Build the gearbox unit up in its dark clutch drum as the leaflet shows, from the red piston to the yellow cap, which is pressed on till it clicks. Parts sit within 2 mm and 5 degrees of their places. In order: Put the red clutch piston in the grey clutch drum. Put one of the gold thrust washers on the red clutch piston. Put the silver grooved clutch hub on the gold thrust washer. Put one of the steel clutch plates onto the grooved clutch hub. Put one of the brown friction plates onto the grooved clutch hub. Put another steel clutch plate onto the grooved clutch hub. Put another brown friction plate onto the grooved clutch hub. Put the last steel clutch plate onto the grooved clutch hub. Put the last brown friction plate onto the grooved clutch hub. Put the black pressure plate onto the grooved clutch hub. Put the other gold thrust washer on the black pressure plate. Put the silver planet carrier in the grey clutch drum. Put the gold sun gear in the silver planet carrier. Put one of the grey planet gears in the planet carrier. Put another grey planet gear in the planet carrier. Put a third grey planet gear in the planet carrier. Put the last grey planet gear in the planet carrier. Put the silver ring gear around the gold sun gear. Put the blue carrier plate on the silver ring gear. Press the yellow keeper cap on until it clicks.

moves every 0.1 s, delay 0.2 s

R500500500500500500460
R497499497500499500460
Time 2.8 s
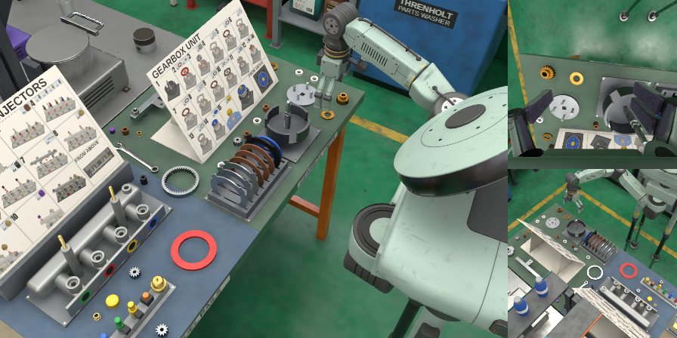C551 R548757530500600500456500410120e606715463

R493498492500498500460
R486496483500495500460
R478493474500493500460e501493496
R470491465500490500460
R465489458500488500460e496501503
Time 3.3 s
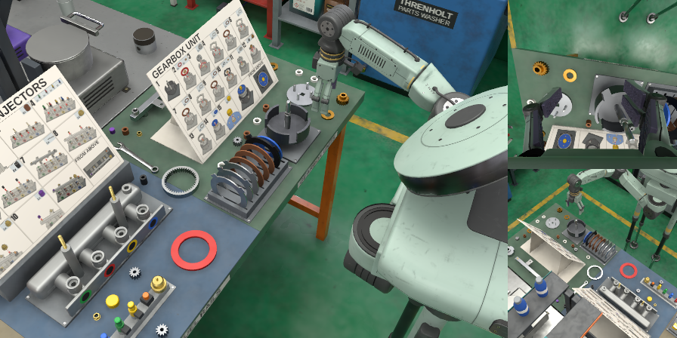C551 R544756525500600500461500408094e606714462

R463489455499488500460e493505507
R462489454499487500460e488499507
R462489455499487500464e485493505
R460489454499487500500e481494507
R460490453499487500500e477499511
